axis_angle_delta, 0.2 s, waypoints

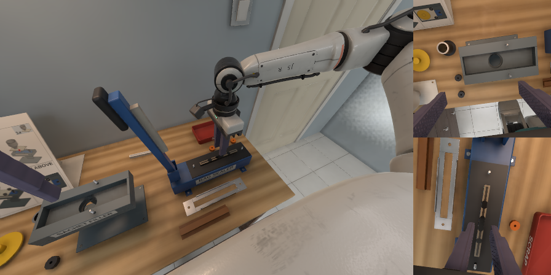R 406 -202 129, 0 -1 -100, 100 -1 0, 28. L 340 250 272, 0 0 -100, 0 -100 0, 128. Base. Head -24 47. Camera 143 -32 517, 62 -28 -73, -41 -91 0

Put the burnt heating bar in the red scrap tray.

right position: 0.0 0.0 -2.5; rotation: 0.83 0.45 0.34 0.7
left position: 0.0 0.1 -0.1
base: -0.1 0.0 0.0
head: -0.2 -0.1
